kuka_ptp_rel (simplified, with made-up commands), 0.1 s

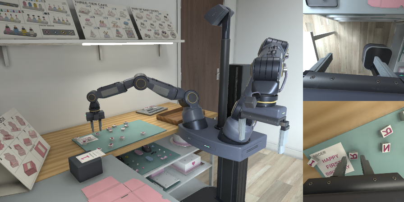R joints 17 59 -29 38 8 75 70, 594 -502 851, 0 0 -100, -98 21 0, 36. L joints 21 14 -3 76 -18 82 -23, 421 463 1052, 0 0 -100, 0 -100 0, 110. Torso joints 468. Base. Camera 1032 763 1339, -56 -80 -23, -81 58 -4

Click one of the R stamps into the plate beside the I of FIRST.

R: PTP_REL {A1 0.10, A2 0.25, A3 0.04, A4 0.02, A5 0.04, A6 -0.28, A7 -0.02}
